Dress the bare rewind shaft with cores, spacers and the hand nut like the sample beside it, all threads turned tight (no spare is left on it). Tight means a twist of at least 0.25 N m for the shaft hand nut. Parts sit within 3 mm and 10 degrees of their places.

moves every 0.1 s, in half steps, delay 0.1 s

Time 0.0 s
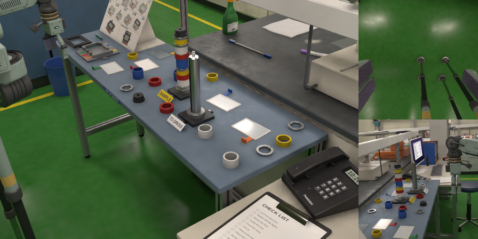C532 R368661643500600500562500421120e283622621

hold
R500494500
R500482500e500482500
R500470500e500468500
R500470500e500466500
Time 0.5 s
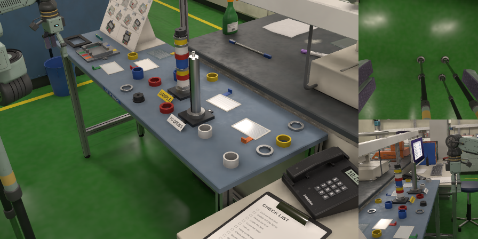C532 R369659643500600500562500421120e283620621

R500482500e500480500
R500492500
hold
hold
hold
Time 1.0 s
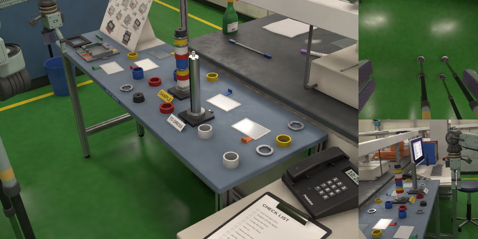C532 R368655643500600500562500421120e283616621

hold
Re501516513
Re504528522
hold
hold
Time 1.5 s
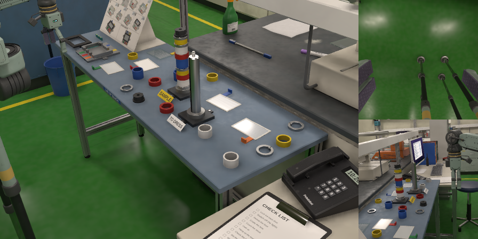C532 R368655642500600500562500421120e283619623

hold
B502500499
B511498495
B526495490
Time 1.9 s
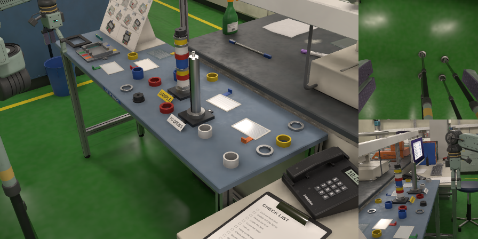C532 R369655643500600500562500421120e284619624

B541493484
B550492480
B552491479
B547491481
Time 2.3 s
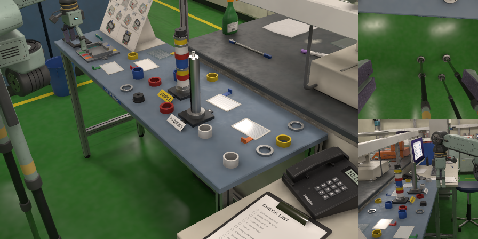C532 R394655648500600500557500418120e308619635

B537493486
B521497492
hold
hold
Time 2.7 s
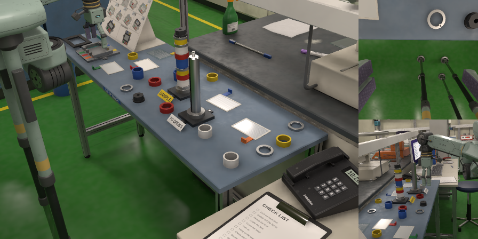C532 R408655651499600499555500416120e321619640

hold
hold
hold
hold
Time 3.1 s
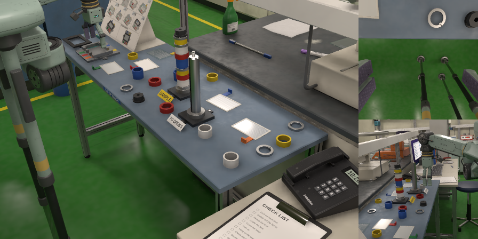C532 R407655651500600500555500416120e320619640

R511518500500498500460
R526540501500496500460
R540562500500494500460
R553580499502490499460e535510531
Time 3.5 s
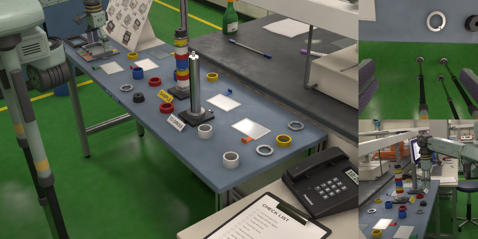C532 R412663651500600499557500418107e324621643

R561592496502488499465e544510537
R560592494500488500500e549512539
R559592492499490498500
R553584493501490497500
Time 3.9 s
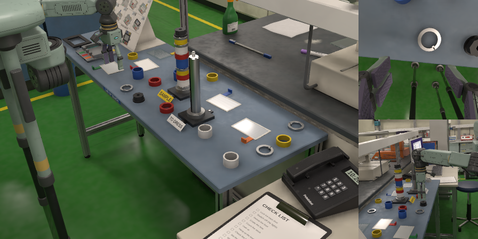C532 R424683650499600499564500423072e334624652

R541564495501492497500
R525542497501494497500
R513520499
hold
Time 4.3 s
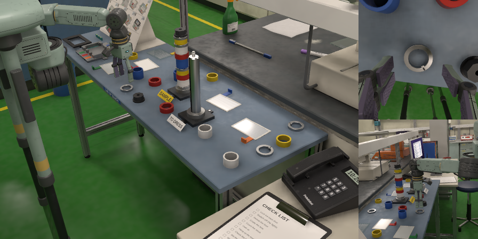C532 R430693649500600500567500426072e340627656

R500500500500500500500
hold
R500500500
hold
R500508500
R500522500
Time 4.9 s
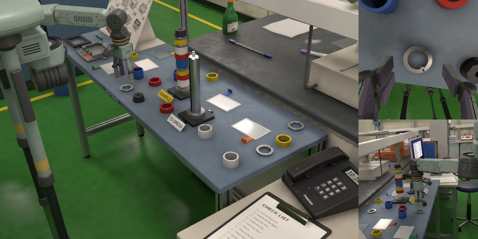C532 R431693649500600500567500426072e340627656

R500536500
R500544500
R498542501
R500530500
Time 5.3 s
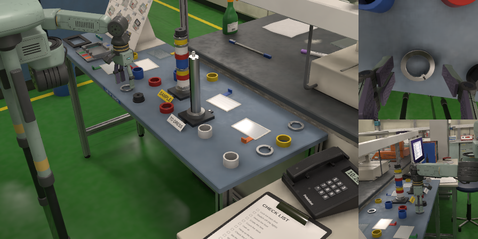C532 R430701649500600500567500426072e341630657

R500518500
hold
hold
R500498500500500500481
hold
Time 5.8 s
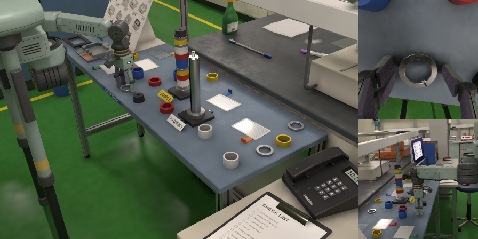C532 R430705649500600500567500426072e341632658

hold
hold
hold
hold
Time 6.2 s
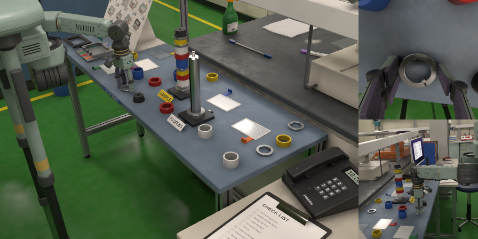C532 R430704649500600500567500426055e341632658

hold
hold
R501476497
R506452493500502500500
R523434476500506500500
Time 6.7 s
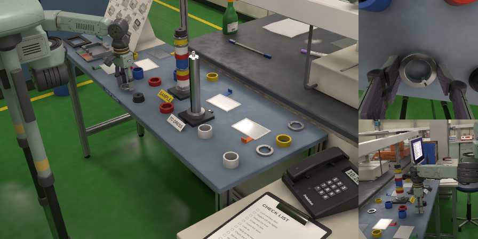C532 R431701649500600500567500426055e341631657

R545428455500508500500
R558428439500510500500
R566428432500514500500
R566428432500516500500e592480516
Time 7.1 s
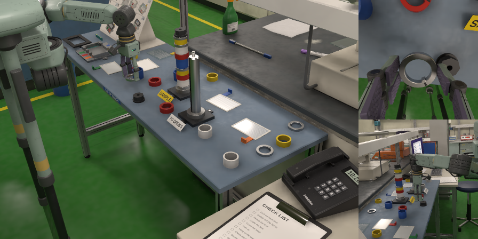C532 R441685639500600500562500421055e350623659

R566428432498516501500e596490515
R564428433498518501500
R565422430500520500500
R564420433499524498500
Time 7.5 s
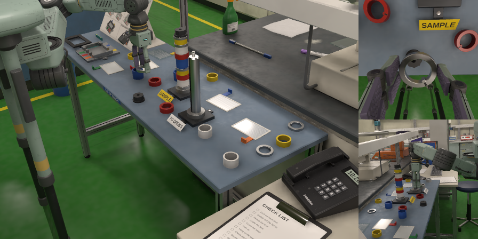C532 R455669624500600500551500414055e371618661

R562418433499526498500
R561418434500528500500e602488482
R561418434500530500500e604490475
R564422437498528501500
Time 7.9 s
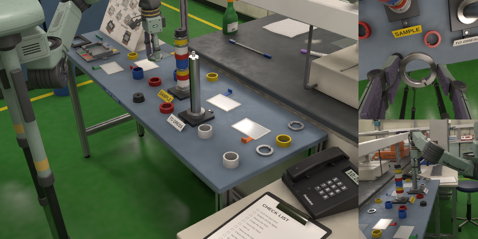C532 R470649608500600500530500405055e397611656

R569426435500526500500
R578442436499524498500
R589458436499520498500
R586480446500514500500
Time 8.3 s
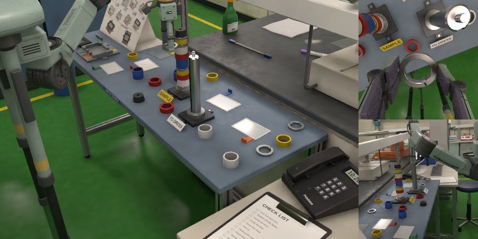C532 R484637596500600500514500401055e412606647

R579494455502510499500
R558502472501506497500
R539504483
R523504493499500498500
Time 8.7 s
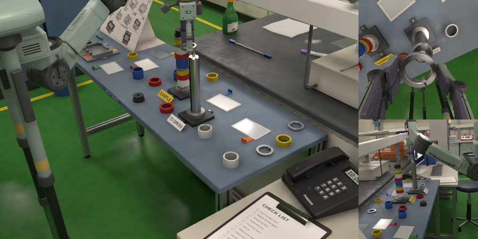C532 R499635587499600500507500400055e429605636

R514502497
hold
R502502499
hold
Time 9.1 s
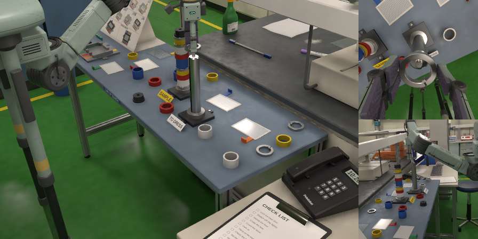C532 R502636586500600500507500400055e431605634

hold
R502516499500498500500
R502530499500496500500
R502534499
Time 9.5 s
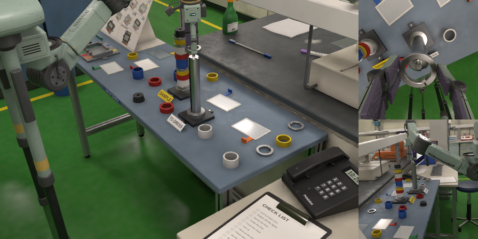C532 R502638586500600500508500400055e431606634

R502530499e497506508
R500528500499500498500
R500528500500500494500
R498534501501500480500e480520531
